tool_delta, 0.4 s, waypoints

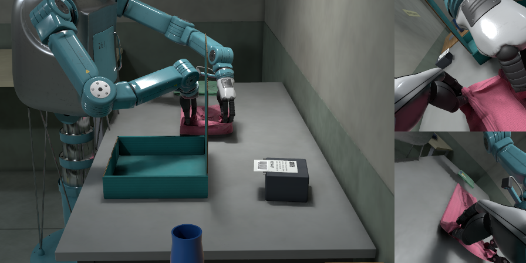R -33 612 1751, 1 100 5, 20 -5 98, 2, tips 16 40 123, 22 57 125, 4 57 125. L 92 611 1748, 2 100 -5, -24 5 97, 0, tips 19 -42 123, 22 -58 126, 5 -51 123. Base. Camera 681, 0 35 94, 100 1 0

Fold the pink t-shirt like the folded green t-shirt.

R506532465504500500498t504532483i497476488m501488495 L491528463505501501500t502469483i497527487m500508495 B500500500
